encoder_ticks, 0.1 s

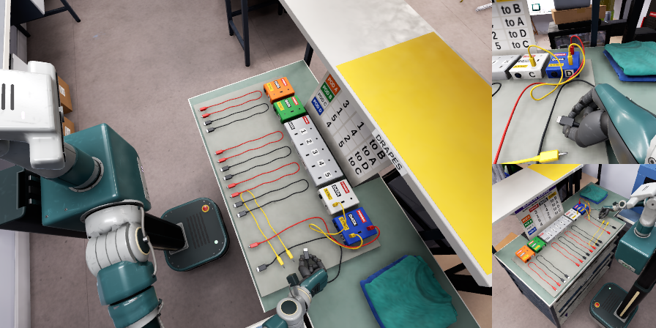R joints -1 80 -28 96 119 -15 3, 494 -353 846, 17 63 -76, 97 -25 1, 5, tips 17 30 125, 17 57 125, 7 43 69, -10 40 60, -21 40 54. Torso joints 705. Base. Camera 334 -294 1723, 9 37 -92, 93 -36 -5
2040,2954,1728,3143,3407,1872,2078,5,17,30,125,17,57,125,7,43,69,-10,40,60,-21,40,54,705,0,0,2048

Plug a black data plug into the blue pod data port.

2042,2952,1726,3142,3403,1875,2078,0,16,49,119,18,43,120,7,43,65,-10,41,57,-21,40,52,705,0,0,2048
